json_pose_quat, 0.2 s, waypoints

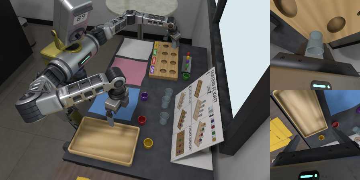R 430 -213 995, 0 0 -100, 0 100 0, 110. L 444 662 836, 21 34 -92, -82 57 2, 47. Base. Camera 697 -627 1665, -28 62 -73, 90 43 1
{"right": {"position": [0.430, -0.213, 0.995], "rotation": [0.000, 0.000, 1.000, 0.000], "gripper": 0.110}, "left": {"position": [0.444, 0.662, 0.836], "rotation": [0.175, -0.452, 0.868, 0.103], "gripper": 0.047}, "base": [0.000, 0.000, 0.000]}

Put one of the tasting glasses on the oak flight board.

{"left": {"position": [0.444, 0.662, 0.837], "gripper": 0.044}}
